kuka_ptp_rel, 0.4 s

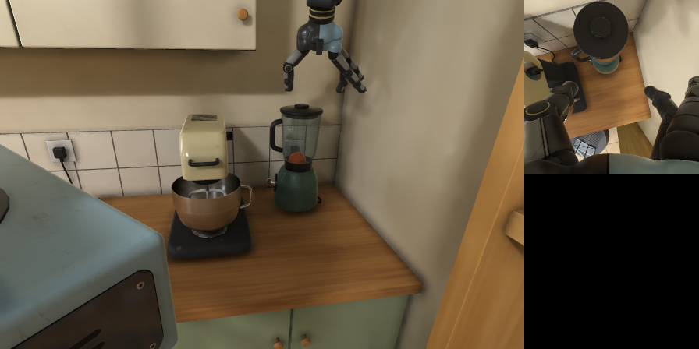R joints 4 38 17 89 -3 31 72, 887 156 1362, 37 20 -91, 47 -88 0, 119, tips 0 -72 176, 30 124 157, 0 70 178, -30 124 157. Torso joints 835. Camera 102 -230 1454, 75 54 -39, 59 -81 1

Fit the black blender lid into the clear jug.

END
